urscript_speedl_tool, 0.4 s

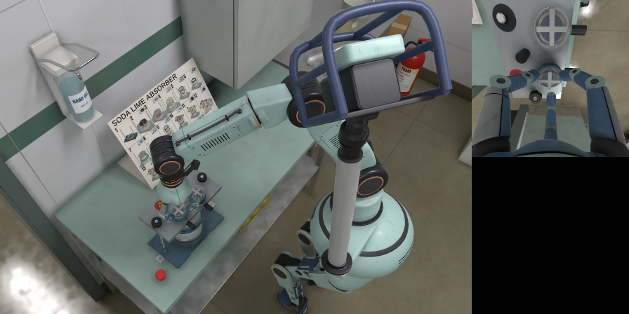R -160 1032 582, 1 100 0, 40 0 -92, 40, tips 0 -28 145, 22 12 145, -26 17 145. Base. Camera 1283, 0 80 60, 100 0 0

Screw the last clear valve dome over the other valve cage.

speedl(in_tool([-0.002, 0.004, 0.000, 0.00, 0.00, 2.06]), a=5)
rq_move(208)
set_thumb([0.000, 0.000, 0.000])
set_index([-0.001, 0.002, 0.002])
set_middle([-0.002, -0.003, -0.001])
set_base([0.000, 0.000, 0.000])
